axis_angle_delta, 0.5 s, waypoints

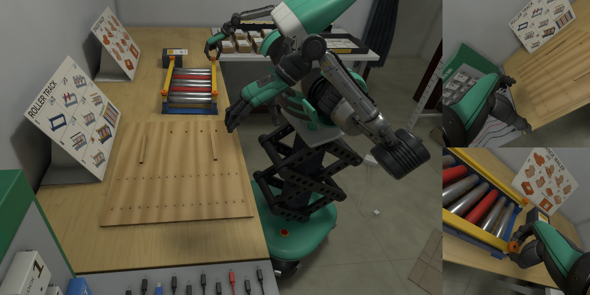R 284 -564 104, -1 -2 -100, 95 -31 0, 19, tips 14 30 124, 25 65 125, 5 63 125, -10 42 56, -22 41 51. L 418 344 302, 0 1 -100, -99 16 0, 96, tips 15 12 123, 21 -106 124, 4 -106 125, -13 -107 122, -28 -104 102. Base. Camera 675 917 710, -23 -75 -62, -96 26 4

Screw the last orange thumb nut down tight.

right position: 0.2 0.2 0.1; rotation: 0.01 -0.02 -1.00 43.2; gripper: 0.4; thumb: 0.9 3.0 -1.2; index: -0.3 -1.6 -0.6; middle: 0.0 -1.4 -0.6; ring: -0.1 0.1 -0.1; little: 0.0 0.0 0.0
left position: 0.0 0.0 0.0; rotation: -0.89 0.46 -0.06 0.1
base: 0.0 0.0 0.0
